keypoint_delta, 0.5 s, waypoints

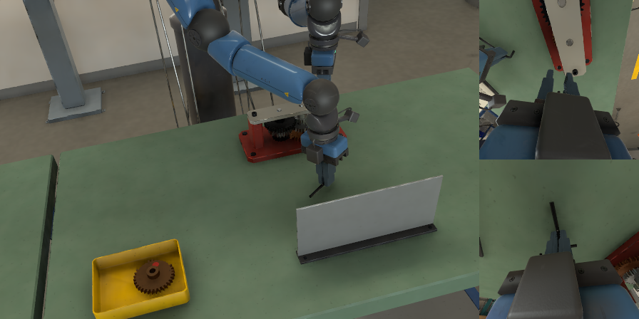R 129 777 872, 6 100 -2, -73 6 68, 6. L 147 656 1058, 1 100 -2, 23 2 97, 24. Base. Camera 807, -6 63 78, 100 10 0

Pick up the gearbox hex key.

R417493529633436515642457495 L486494449463499498533500511 B500500500
